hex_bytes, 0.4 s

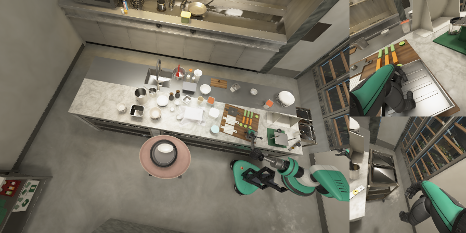R 1902 1570 224, 0 100 -1, 76 1 65, 43, tips 15 18 124, 24 76 125, 6 76 125, -10 41 66, -21 39 60. L 1138 1880 500, 27 96 -11, -34 -1 -94, 17, tips 17 -24 107, 18 -68 109, 6 -44 63, -9 -41 57, -21 -40 52. Base. Camera 1925, 5 93 37, 100 -5 0

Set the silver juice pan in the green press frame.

8008008008008008008D3800800800800800800800800800800800800800800800AC170F4677917F098EF968008008008008008008007F37FA7F37F77F7800800800800800800
